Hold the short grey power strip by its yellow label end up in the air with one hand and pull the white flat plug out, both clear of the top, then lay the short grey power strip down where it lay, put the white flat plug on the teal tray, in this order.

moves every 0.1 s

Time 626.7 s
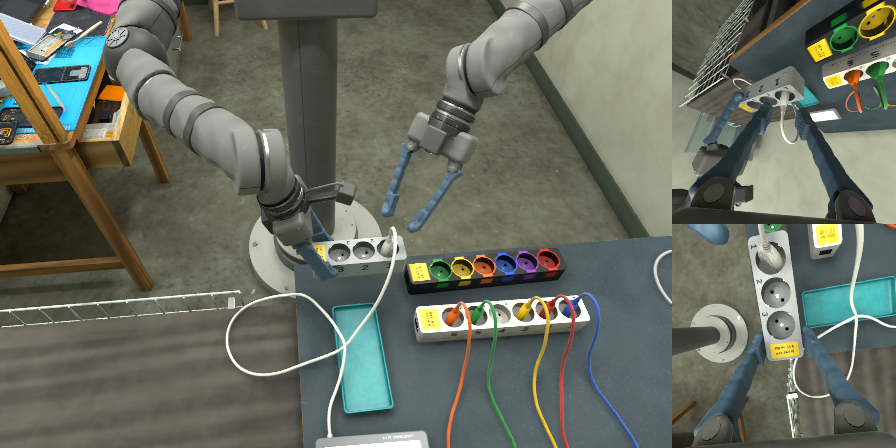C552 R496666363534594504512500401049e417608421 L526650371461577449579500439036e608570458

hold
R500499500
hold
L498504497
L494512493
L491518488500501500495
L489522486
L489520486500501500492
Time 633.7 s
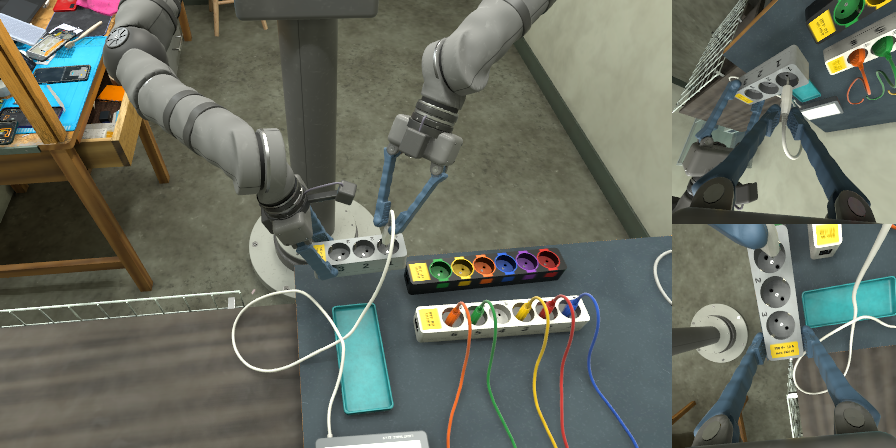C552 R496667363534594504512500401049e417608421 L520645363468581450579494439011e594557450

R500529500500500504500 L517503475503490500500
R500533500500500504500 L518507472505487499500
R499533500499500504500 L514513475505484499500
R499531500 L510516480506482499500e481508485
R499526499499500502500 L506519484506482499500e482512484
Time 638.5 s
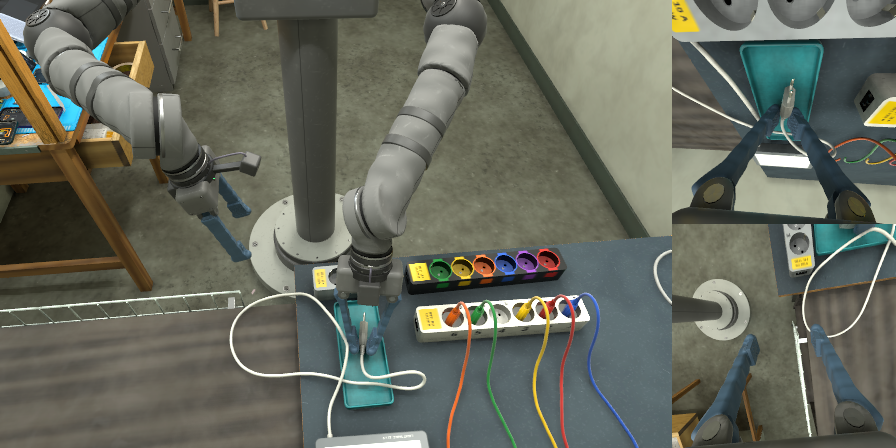C552 R459661371528596504512500401078e384606429 L511687331497591459600500492012e546596428

L500492501
L499493502500500500540
L498496504500500500540
L497498507500500500527
L497499508
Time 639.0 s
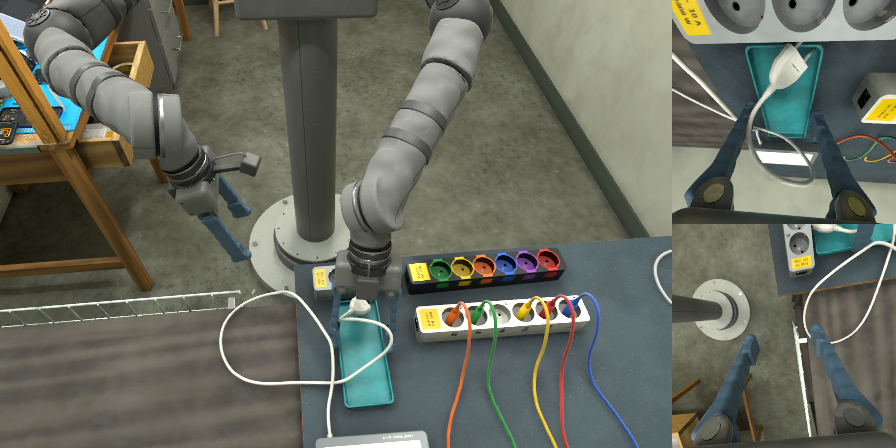C552 R459661371528596504512500401078e384606429 L511685332497591459600500492078e548593428

L498499508
hold
L499500503
hold
hold
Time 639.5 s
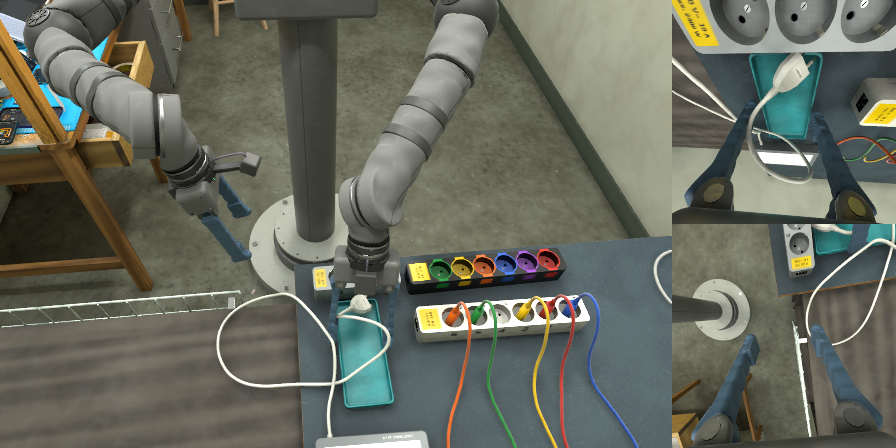C552 R459661371528596504512500401078e384606429 L510684334497591459600500492078e549591428

L498500498500500500518
L497500495500500500536
L495500490
L495500487500500500540
L495500486500500500529
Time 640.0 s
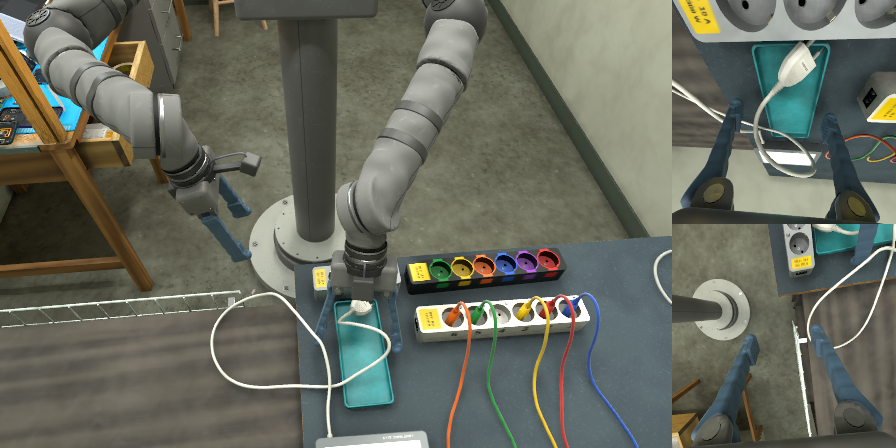C552 R459661371528596504512500401078e384606429 L509684331497591460600500492120e546594428

L496500487
hold
L499500495
hold
hold
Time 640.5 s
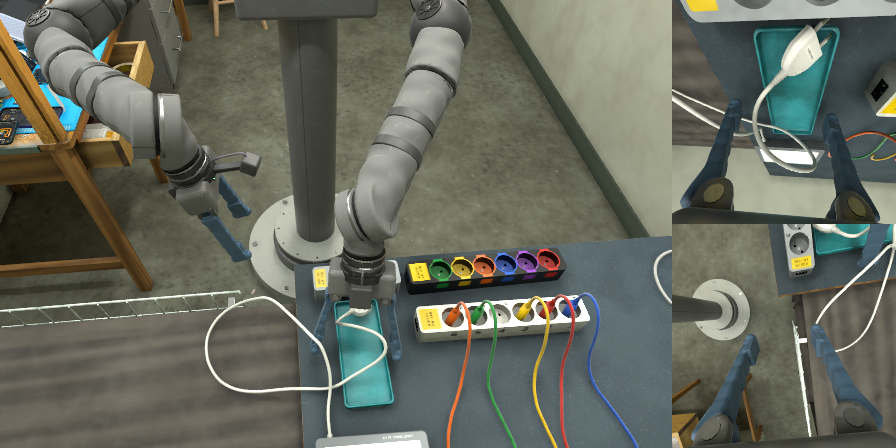C552 R459661371528596504512500401078e384606429 L508684328497591460600500492120e540598428

hold
L498499505498504499491
L497497510497508498481
L496495517495513498500
L495495522493516497467
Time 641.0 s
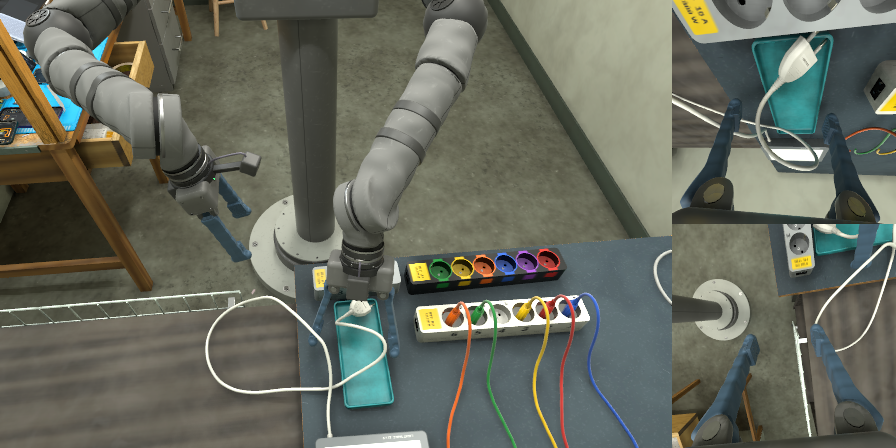C552 R459661371528596504512500401078e384606429 L507684331495590456599497483115e546594428

L494495524492518497500
L494495525492519497468
L495496522493520497500
L497498519493519497484
L497500517493518497500
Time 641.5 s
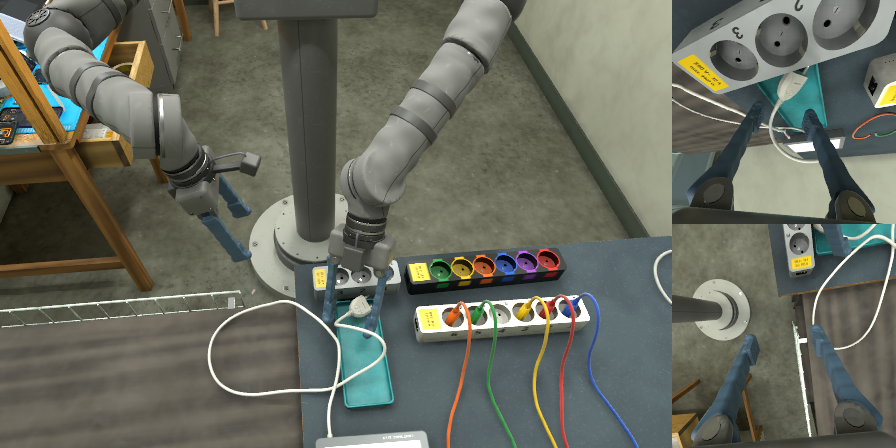C552 R459661371528596504512500401078e384606429 L506682339488585449592490462058e558584429

L498500514493517497484e522497504
L498501512494514497500e519501504
L499500508496512498500
L499500505497508499500
hold
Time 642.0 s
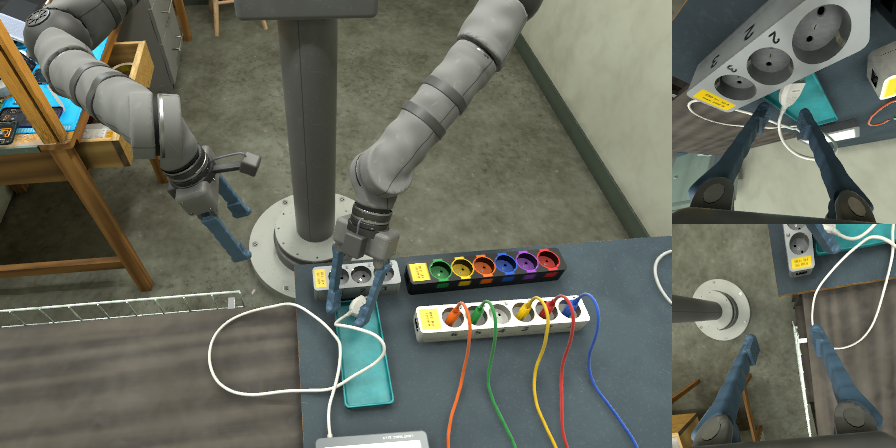C552 R459661371528596504512500401078e384606429 L505682344481582446582483446042e565583430

hold
hold
hold
L499503500500500500484
L498505499500500500460
L497506499500500500460
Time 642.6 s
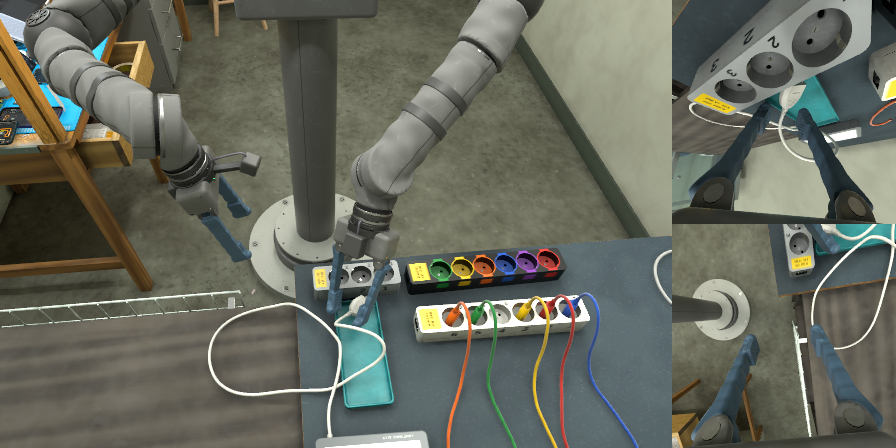C552 R459661371528596504512500401078e384606429 L504683344480582445582483445028e565584430

L498503499500500500462
hold
L500500500
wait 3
L501494496500499499500
L501490492
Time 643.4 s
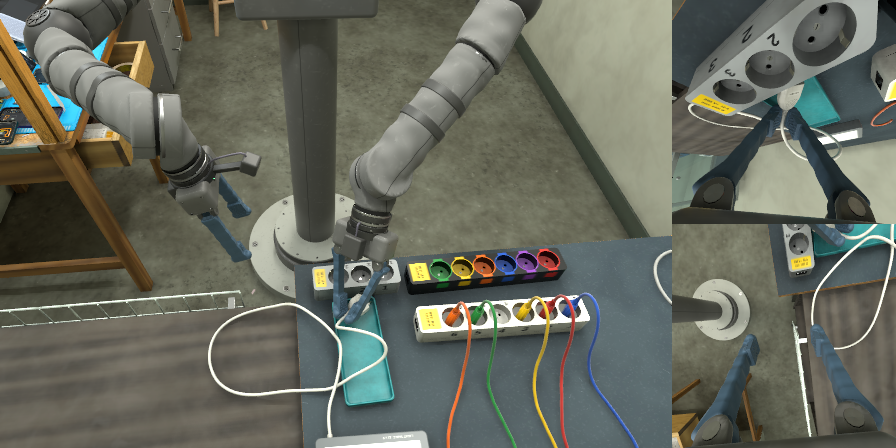C552 R459661371528596504512500401078e384606429 L504683343481582445582482445006e565584430

L503488482499496498500
L504492474499494498500
L505498469498492497500
L505502470498492497500
L504508477498493497500
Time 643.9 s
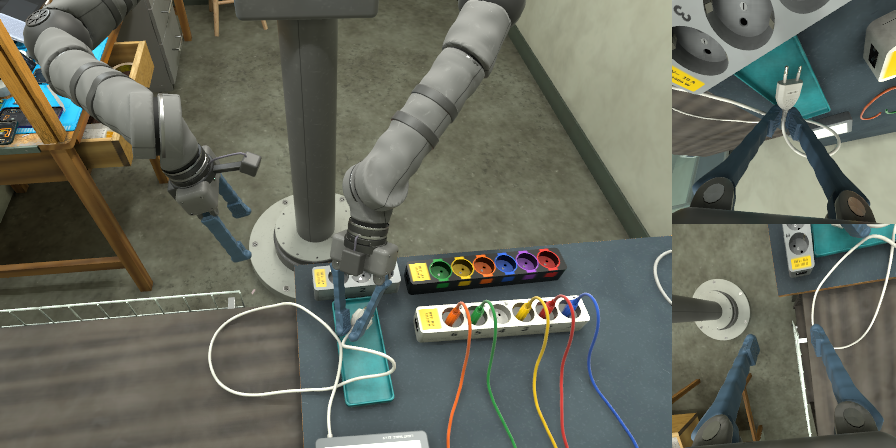C552 R459661371528596504512500401078e384606429 L506681333488581443585479452006e558586429

L502513484
L500515491
L500513494
L499509497
L499506498499500500500
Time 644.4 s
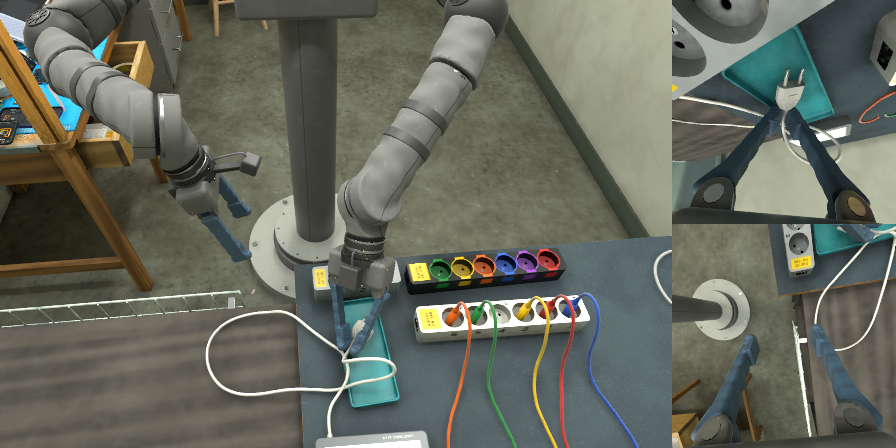C552 R459661371528596504512500401078e384606429 L506685330491581442586477455006e553591428

hold
hold
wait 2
L500501500500500500514
L501499500501499501534
L501496501504494503500
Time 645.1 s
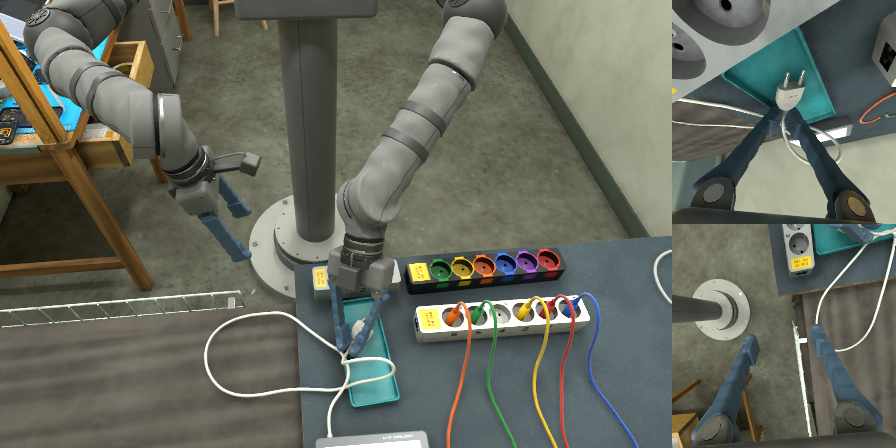C552 R459661371528596504512500401078e384606429 L506686330491581442586478455007e553592428

L502492501507488506540
L502491504509483508540
L501492507510481509540
L502495510510481510540
L501496511509482510539
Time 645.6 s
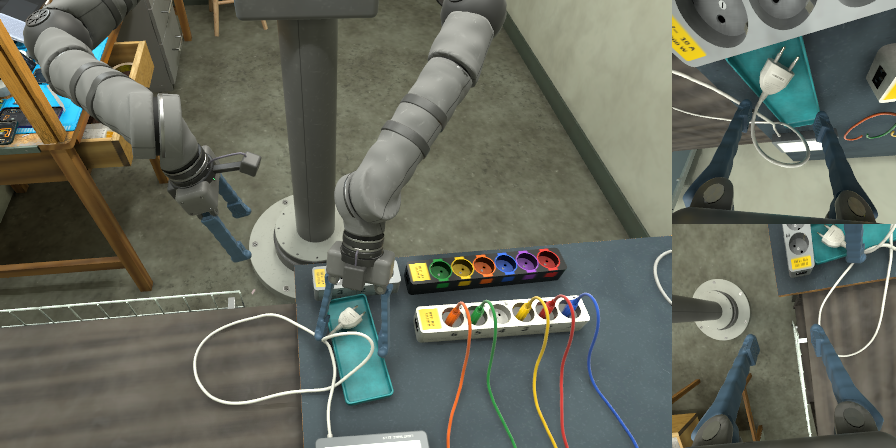C552 R459661371528596504512500401078e384606429 L507683332493586450596492474100e552590428

L501498509507487507500
L501499505504492504500
hold
hold
hold
L495497501500500500516
